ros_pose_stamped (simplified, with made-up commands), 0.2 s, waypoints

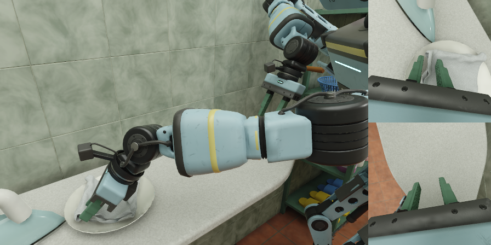R 379 65 1008, 36 18 -92, 70 -70 14, 40. L 787 447 924, 65 14 -74, 21 -98 0, 26. Camera 504 785 1287, 18 -90 -40, -98 -19 -3
right_pose: {position: {x: 0.3789, y: 0.0652, z: 1.0077}, orientation: {x: -0.898, y: -0.390, z: -0.204, w: 0.012}}
right_gripper: {position: 0.0399}
left_pose: {position: {x: 0.7874, y: 0.4467, z: 0.9239}, orientation: {x: -0.928, y: -0.098, z: -0.356, w: 0.040}}
left_gripper: {position: 0.0264}

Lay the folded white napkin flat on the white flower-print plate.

right_pose: {position: {x: 0.3789, y: 0.0653, z: 1.0077}, orientation: {x: -0.898, y: -0.390, z: -0.205, w: 0.012}}
left_pose: {position: {x: 0.7819, y: 0.4411, z: 0.9496}, orientation: {x: -0.928, y: -0.100, z: -0.356, w: 0.041}}
